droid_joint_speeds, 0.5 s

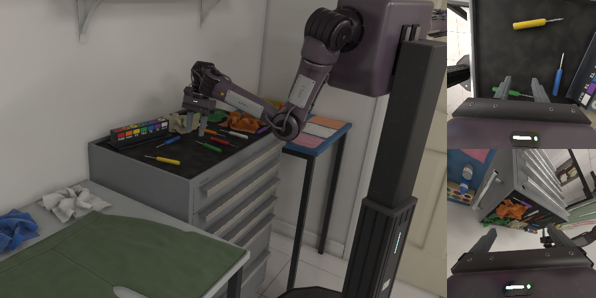R joints 66 94 -86 132 -31 10 64, 405 -189 1158, 35 66 -67, -88 47 0, 110. L joints 12 1 21 99 -37 -114 -60, 469 353 1038, -5 17 -98, 96 27 0, 44. Torso joints 930. Base. Camera -581 1205 1545, 67 -63 -39, -67 -74 7

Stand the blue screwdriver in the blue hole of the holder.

[0.00, 0.02, 0.00, 0.02, 0.01, 0.00, 0.00, 0.00, -0.01, -0.01, 0.01, 0.02, 0.00, 0.00, 0.00, 0.60, 0.000, 0.138, 0.070, 0.003]
